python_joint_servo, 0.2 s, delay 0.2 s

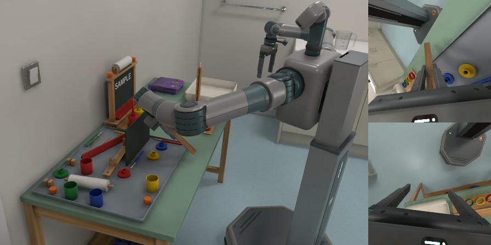R joints 104 75 -91 131 -79 97 -123, 423 -384 993, 1 0 -100, 0 100 0, 128. L joints 79 79 -90 104 124 -79 2, 449 395 885, -20 -58 -79, 21 76 -61, 23. Torso joints 654. Base. Camera -432 1506 1671, 54 -71 -46, -78 -62 6
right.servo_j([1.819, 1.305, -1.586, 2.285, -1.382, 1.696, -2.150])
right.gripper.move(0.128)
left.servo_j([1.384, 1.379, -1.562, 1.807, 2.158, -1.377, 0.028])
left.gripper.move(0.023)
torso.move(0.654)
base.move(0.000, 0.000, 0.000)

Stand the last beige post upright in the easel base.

right.servo_j([1.821, 1.306, -1.584, 2.286, -1.380, 1.697, -2.150])
left.servo_j([1.417, 1.115, -1.496, 1.739, 2.120, -1.510, -0.460])
left.gripper.move(0.000)
